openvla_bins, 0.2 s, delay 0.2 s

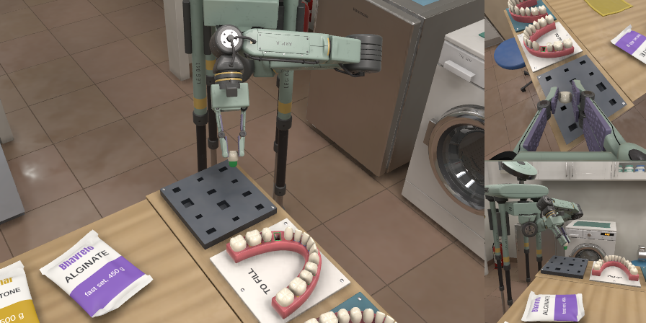R -21 -28 1274, 6 100 0, -99 6 -8, 23. Base. Camera 933, 1 -75 -66

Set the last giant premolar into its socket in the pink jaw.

135 136 119 127 150 147 0 128 128 128
